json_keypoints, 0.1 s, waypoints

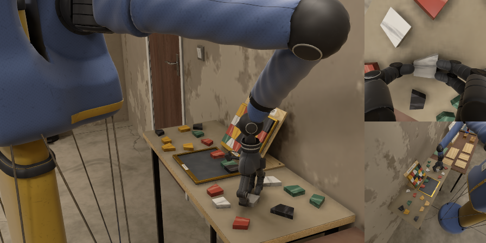R 431 -469 14, 0 0 -100, 93 36 0, 45, tips 0 -35 159, 15 33 160, -15 33 160. Base. Camera -412 -1162 669, 60 73 -33, 76 -64 -4
{"arm": {"points": [430.8, -469.1, 133.9, 400.7, -481.0, 13.9, 461.5, -457.9, 14.0], "thumb": [0.0, -35.0, 158.8], "index": [15.2, 32.6, 160.0], "middle": [-15.2, 32.6, 159.9]}, "base": [0.0, 0.0, 0.000]}

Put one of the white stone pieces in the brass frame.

{"arm": {"points": [430.9, -469.0, 153.9, 407.9, -478.5, 33.9, 454.3, -460.4, 33.9], "thumb": [0.0, -31.9, 158.0], "index": [15.2, 29.3, 159.0], "middle": [-15.2, 29.9, 159.2]}}
